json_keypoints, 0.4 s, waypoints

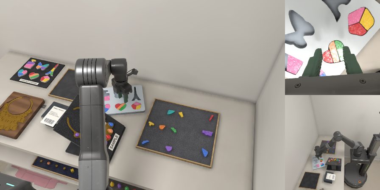R 680 141 60, 0 0 -100, -50 -86 0, 37. Base. Camera -178 -249 1084, 65 21 -73, 29 -96 -2
{"arm": {"points": [679.7, 140.9, 180.4, 694.4, 165.9, 60.5, 665.5, 116.4, 60.3]}, "base": [0.0, 0.0, 0.000]}

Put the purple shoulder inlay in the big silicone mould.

{"arm": {"points": [661.9, 16.4, 180.6, 659.7, 44.7, 60.5, 664.1, -12.4, 60.7]}, "base": [-0.1, 0.1, 0.000]}
